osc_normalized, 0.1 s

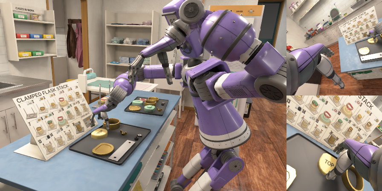R 552 -8 61, 0 0 -100, 93 -38 0, 82, tips 15 -2 125, 24 95 125, 6 95 126, -10 40 66. L 300 375 407, 0 0 -100, -100 0 0, 96, tips 15 12 123, 21 -106 124, 4 -106 125, -13 -107 122. Base. Camera 321 999 536, 0 -96 -28, -100 -2 4

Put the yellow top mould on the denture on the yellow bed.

[0.000, 0.001, -0.050, 0.000, 0.000, 0.000, -0.70, 0.000, 0.000, 0.000, 0.000, 0.000, 0.000, 0.000, 0.000, 0.000, 0.000, 0.000, 0.000, 0.000, 0.000, 0.000, 0.000, 0.000, 0.000, -1.00, 0.000, 0.000, 0.000, 0.000, 0.000, 0.000, 0.000, 0.000, 0.000, 0.000, 0.000, 0.000, 0.000, 0.000, 0.000]
